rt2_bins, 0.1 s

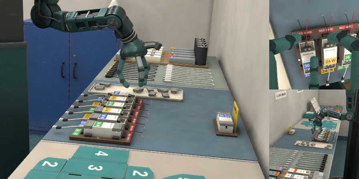R 298 -202 90, 4 -28 -96, -95 -30 5, 57, tips 0 -36 152, 32 18 152, -32 19 153. Base. Camera -401 -1351 462, 49 82 -28, 86 -50 5

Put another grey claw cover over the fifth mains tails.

0 138 142 126 124 130 144 156 128 128 128 128 128 128 128 128 128 128 128 128
